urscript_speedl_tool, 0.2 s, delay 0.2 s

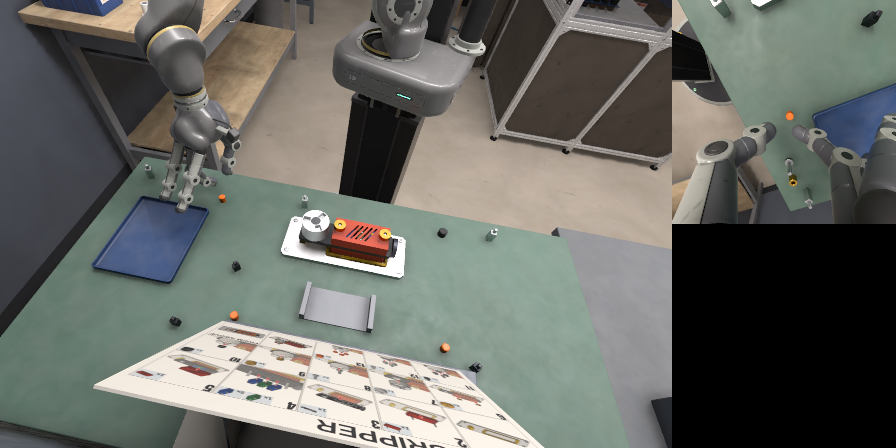R -223 553 536, 8 100 -5, -58 1 -82, 20, tips 0 -23 176, 30 124 158, 0 21 178, -30 120 161. Base. Camera 641, 7 80 59, 100 -9 0

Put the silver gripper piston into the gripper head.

speedl(in_tool([-0.171, 0.010, 0.025, 0.02, -0.13, -0.16]), a=5)
rq_move(219)
set_thumb([0.000, 0.000, 0.000])
set_index([0.000, 0.005, -0.004])
set_middle([0.000, 0.000, 0.000])
set_ring([0.000, -0.005, 0.004])
set_base([0.000, 0.000, 0.00])
